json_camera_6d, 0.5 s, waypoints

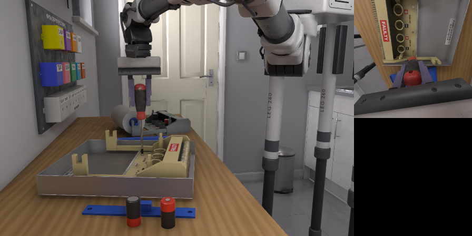R -100 -45 800, 1 98 19, -99 4 -15, 31. Base. Camera 278, -1 -98 -19
{"arm": {"position": [-0.100, -0.045, 0.800], "rotation": [0.157, 0.187, -0.970, -0.988, 0.042, -0.151], "gripper": 0.031}, "base": [0.000, 0.000, 0.000]}

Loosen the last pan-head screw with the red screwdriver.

{"arm": {"position": [-0.099, -0.051, 0.798], "rotation": [-0.790, 0.133, -0.598, -0.612, -0.142, 0.778], "gripper": 0.021}, "base": [0.000, 0.000, 0.000]}
